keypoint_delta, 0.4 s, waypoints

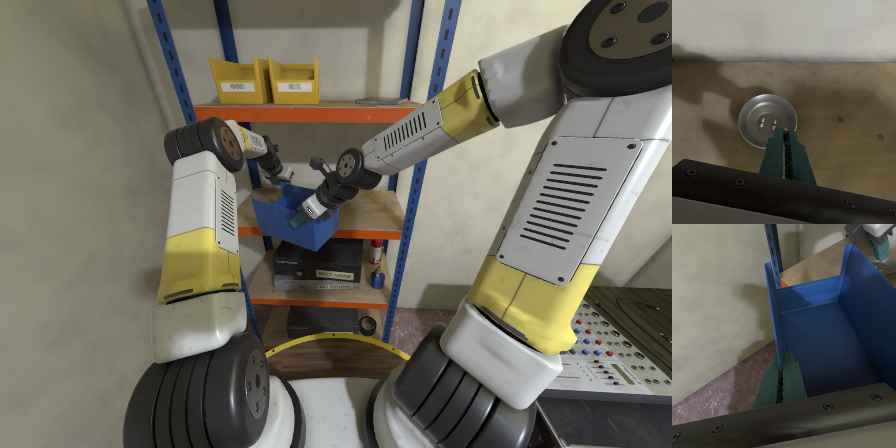R -113 330 548, -62 70 37, 48 -3 88, 3. L -210 390 932, 18 80 58, 95 3 -33, 6. Camera 476, 0 52 85, 100 0 0

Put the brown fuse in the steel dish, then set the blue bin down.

R500500500502499505498499497 L486549552507505490499506494
